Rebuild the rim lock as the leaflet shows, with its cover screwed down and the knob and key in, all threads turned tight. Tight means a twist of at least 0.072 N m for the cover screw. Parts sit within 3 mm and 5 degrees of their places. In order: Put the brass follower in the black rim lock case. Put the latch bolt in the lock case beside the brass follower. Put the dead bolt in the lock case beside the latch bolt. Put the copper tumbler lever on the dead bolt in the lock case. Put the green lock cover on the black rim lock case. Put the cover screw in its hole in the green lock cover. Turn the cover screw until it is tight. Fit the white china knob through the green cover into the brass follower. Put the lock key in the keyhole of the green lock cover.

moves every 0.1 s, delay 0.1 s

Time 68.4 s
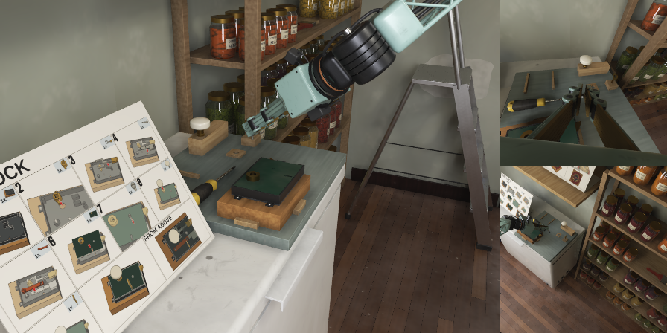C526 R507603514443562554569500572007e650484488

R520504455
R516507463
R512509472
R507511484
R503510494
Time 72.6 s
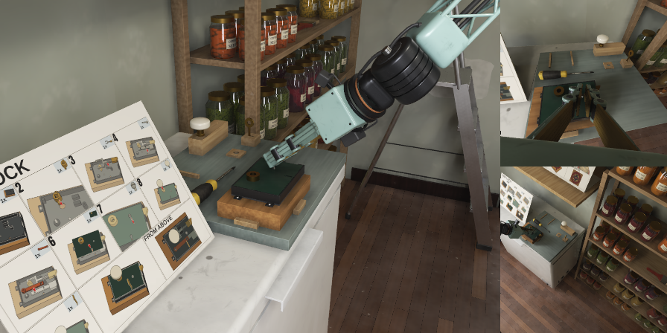C526 R517611492440567544564506577007e656480480

hold
hold
R500500500500500500512
hold
hold
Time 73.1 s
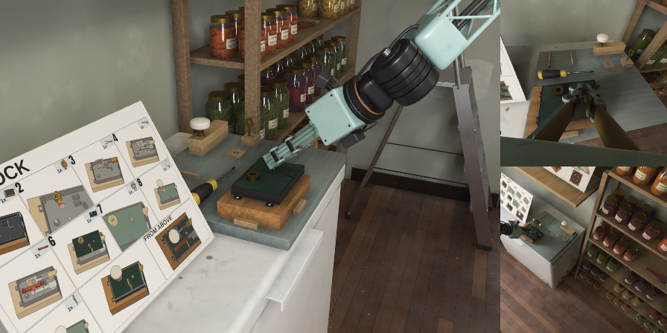C526 R517612492440567544564506577013e655480480

hold
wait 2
R501491499500503499500
R502482498500505497500
R502480498500507492500
R501484500500507487500
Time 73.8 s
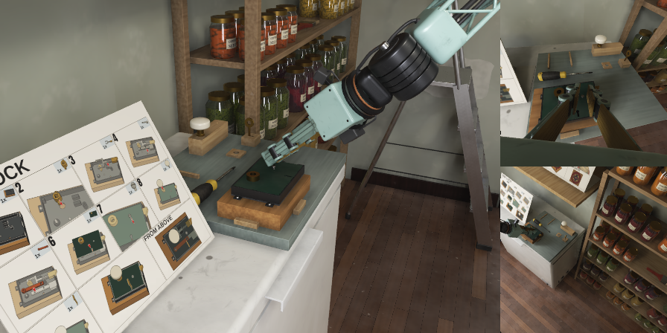C526 R517608491443568546566505575019e656480479

R499491500497506484500
R498495501493505482500
R497499502490504481500
R496503503486500481500
R496505502482496481500
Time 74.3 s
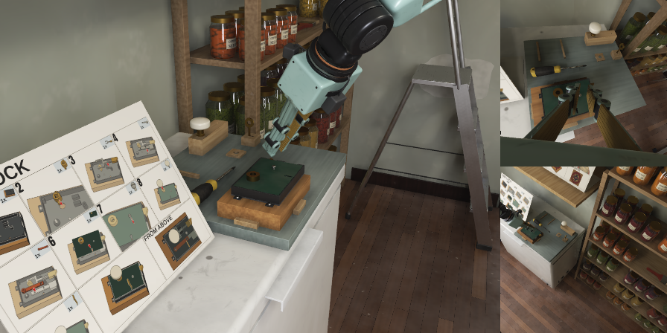C526 R517603492470585544573490568019e649488482

R496508503479492481500
R496511502477486483500
R497512502476481485500
R498512502483473489500
R498513502491467494500
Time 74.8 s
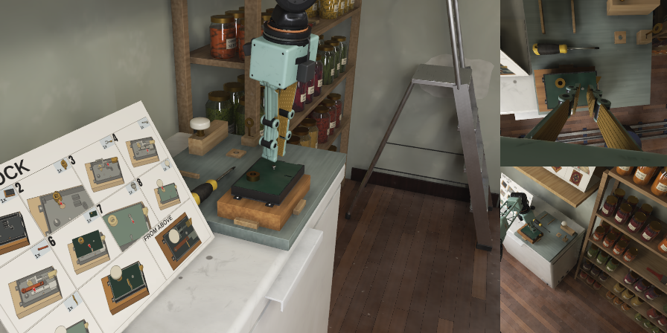C526 R516606492496600508555496583019e635504499

R500508499497476498500
hold
hold
R500500501
hold
